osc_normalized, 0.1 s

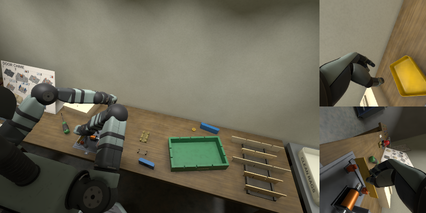R 423 158 69, 37 10 -92, -5 100 9, 0, tips 12 35 104, 19 45 105, 5 44 106, -9 36 47. L 636 54 149, 7 29 -96, -98 20 -1, 25, tips 12 -13 105, 13 -65 106, 5 -37 62, -8 -34 55. Base. Camera -40 -421 972, 67 15 -72, 26 -96 5

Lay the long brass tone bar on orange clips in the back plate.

[0.002, 0.000, -0.018, -0.009, -0.015, 0.023, 1.00, 0.000, 0.000, 0.000, 0.000, 0.000, 0.000, 0.000, 0.000, 0.000, 0.000, 0.000, 0.000, 0.000, 0.000, 0.000, 0.000, 0.000, 0.000, 0.38, 0.000, 0.000, 0.000, 0.000, 0.000, 0.000, 0.000, 0.000, 0.000, 0.000, 0.000, 0.000, 0.000, 0.000, 0.000]
